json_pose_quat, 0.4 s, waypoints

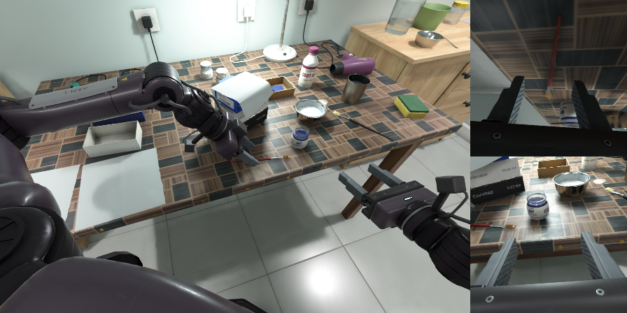R 501 -80 85, 69 67 -27, 70 -72 0, 68. L 491 173 35, 35 -54 -76, 84 54 0, 51. Camera 123 35 473, 58 30 -75, 45 -89 0
{"right": {"position": [0.501, -0.080, 0.085], "rotation": [0.227, -0.739, -0.301, -0.559], "gripper": 0.068}, "left": {"position": [0.491, 0.173, 0.035], "rotation": [0.302, 0.449, 0.825, -0.163], "gripper": 0.051}}

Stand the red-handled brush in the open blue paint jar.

{"right": {"position": [0.502, -0.080, 0.085]}, "left": {"position": [0.492, 0.174, 0.013], "rotation": [0.301, 0.448, 0.826, -0.164], "gripper": 0.026}}
